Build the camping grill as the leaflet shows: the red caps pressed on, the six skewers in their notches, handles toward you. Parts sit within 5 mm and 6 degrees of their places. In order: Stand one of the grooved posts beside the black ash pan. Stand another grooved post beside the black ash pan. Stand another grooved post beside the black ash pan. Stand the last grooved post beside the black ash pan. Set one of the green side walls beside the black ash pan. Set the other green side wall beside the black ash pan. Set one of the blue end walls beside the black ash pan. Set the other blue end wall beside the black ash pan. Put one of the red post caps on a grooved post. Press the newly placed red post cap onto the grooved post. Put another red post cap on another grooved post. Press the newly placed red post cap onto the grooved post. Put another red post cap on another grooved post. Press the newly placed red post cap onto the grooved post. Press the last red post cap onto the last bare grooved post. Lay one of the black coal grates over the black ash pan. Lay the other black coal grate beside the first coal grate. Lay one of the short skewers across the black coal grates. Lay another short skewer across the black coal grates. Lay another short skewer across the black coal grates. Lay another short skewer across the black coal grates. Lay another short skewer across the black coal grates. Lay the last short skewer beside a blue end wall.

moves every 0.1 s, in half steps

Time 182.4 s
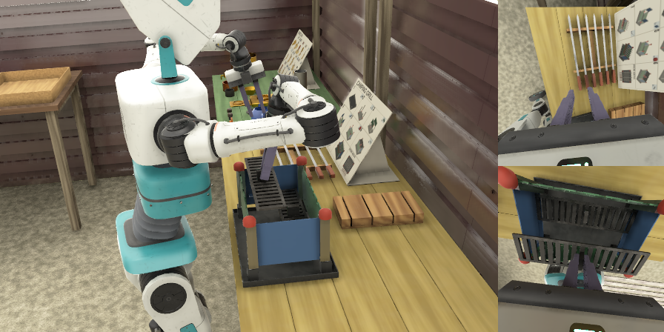C525 R506676599473596497510500401012e537610527 L503667706523597507597476510034e419609731

hold
hold
R499512502
R499530502
R500534500
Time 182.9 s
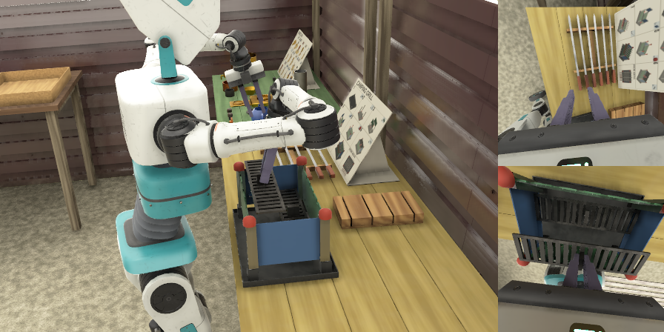C525 R506680600473596497510500401012e537612528 L503667706523597507597476510034e419609731

R500530500
R500530500
R500534500
R499544502
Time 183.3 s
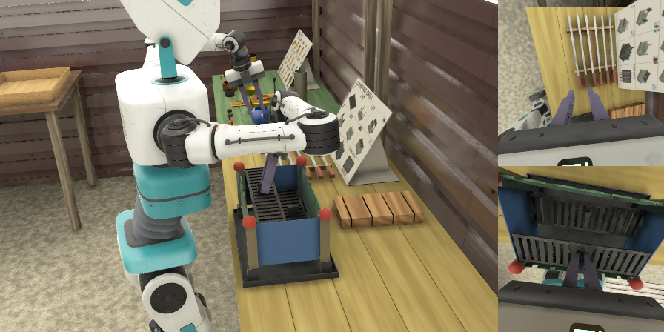C525 R506687600473596497510500401012e538617528 L503667706523597507597476510034e419609731

R500554500
R500558500
R500556500
R500548500
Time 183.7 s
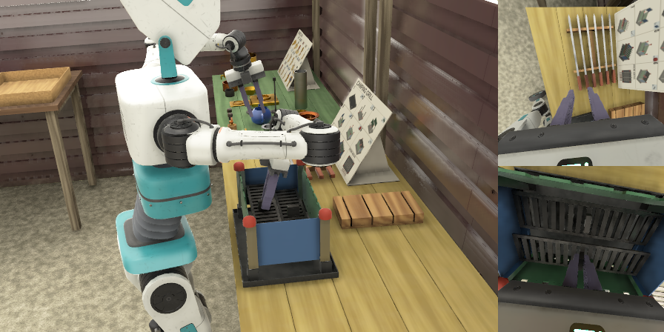C525 R506702600473596497510500401012e538624529 L503667706523597507597476510034e419609731

R500536500
R500516500
R500500500
hold
